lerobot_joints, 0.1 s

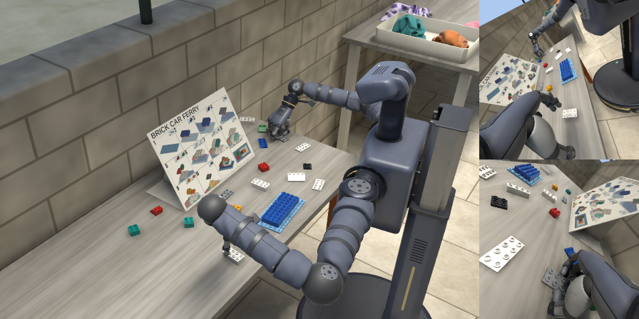R joints 47 62 -41 82 103 -78 -62, 530 -368 -1, 0 1 -100, 33 94 1, 16, tips 17 25 107, 17 68 108, 6 44 74, -10 40 66, -21 39 60. L joints 90 95 -73 104 129 -92 -65, 358 420 164, 0 0 -100, -18 98 0, 76, tips 15 -1 124, 24 -93 125, 6 -93 125, -10 -40 66, -21 -39 60. Torso joints 505. Base. Camera -128 1362 1177, 36 -74 -57, -90 -44 0
{"right_j1.pos": 47.4, "right_j2.pos": 62.0, "right_j3.pos": -41.1, "right_j4.pos": 81.6, "right_j5.pos": 103.2, "right_j6.pos": -78.2, "right_j7.pos": -62.0, "right_grip.pos": 16, "right_thumb_x.pos": 17.2, "right_thumb_y.pos": 25.2, "right_thumb_z.pos": 106.6, "right_index_x.pos": 17.1, "right_index_y.pos": 68.2, "right_index_z.pos": 107.6, "right_middle_x.pos": 6.1, "right_middle_y.pos": 43.5, "right_middle_z.pos": 73.9, "right_ring_x.pos": -9.9, "right_ring_y.pos": 40.2, "right_ring_z.pos": 65.8, "right_little_x.pos": -21.4, "right_little_y.pos": 39.0, "right_little_z.pos": 59.7, "left_j1.pos": 90.1, "left_j2.pos": 95.3, "left_j3.pos": -73.4, "left_j4.pos": 104.3, "left_j5.pos": 128.7, "left_j6.pos": -91.7, "left_j7.pos": -64.6, "left_grip.pos": 79, "left_thumb_x.pos": 15.0, "left_thumb_y.pos": -1.3, "left_thumb_z.pos": 124.0, "left_index_x.pos": 23.7, "left_index_y.pos": -92.5, "left_index_z.pos": 125.1, "left_middle_x.pos": 6.3, "left_middle_y.pos": -92.7, "left_middle_z.pos": 125.2, "left_ring_x.pos": -9.8, "left_ring_y.pos": -40.3, "left_ring_z.pos": 66.3, "left_little_x.pos": -21.0, "left_little_y.pos": -39.2, "left_little_z.pos": 59.6, "t1.pos": 505.2, "forward.pos": 0.0, "left.pos": 0.0, "turn_left.pos": 0.0}

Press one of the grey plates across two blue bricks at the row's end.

{"right_j1.pos": 47.4, "right_j2.pos": 62.0, "right_j3.pos": -41.1, "right_j4.pos": 81.6, "right_j5.pos": 103.2, "right_j6.pos": -78.2, "right_j7.pos": -62.0, "right_grip.pos": 18, "right_thumb_x.pos": 16.8, "right_thumb_y.pos": 24.2, "right_thumb_z.pos": 106.4, "right_index_x.pos": 17.0, "right_index_y.pos": 65.8, "right_index_z.pos": 107.5, "right_middle_x.pos": 6.0, "right_middle_y.pos": 43.5, "right_middle_z.pos": 74.0, "right_ring_x.pos": -9.9, "right_ring_y.pos": 40.3, "right_ring_z.pos": 65.8, "right_little_x.pos": -21.1, "right_little_y.pos": 39.3, "right_little_z.pos": 59.5, "left_j1.pos": 90.1, "left_j2.pos": 95.3, "left_j3.pos": -73.4, "left_j4.pos": 104.3, "left_j5.pos": 128.7, "left_j6.pos": -91.7, "left_j7.pos": -64.6, "left_grip.pos": 79, "left_thumb_x.pos": 14.8, "left_thumb_y.pos": -0.7, "left_thumb_z.pos": 123.8, "left_index_x.pos": 23.7, "left_index_y.pos": -93.0, "left_index_z.pos": 125.1, "left_middle_x.pos": 6.3, "left_middle_y.pos": -92.6, "left_middle_z.pos": 125.3, "left_ring_x.pos": -10.0, "left_ring_y.pos": -40.0, "left_ring_z.pos": 65.4, "left_little_x.pos": -21.6, "left_little_y.pos": -39.3, "left_little_z.pos": 59.1, "t1.pos": 505.2, "forward.pos": 0.0, "left.pos": 0.0, "turn_left.pos": 0.0}
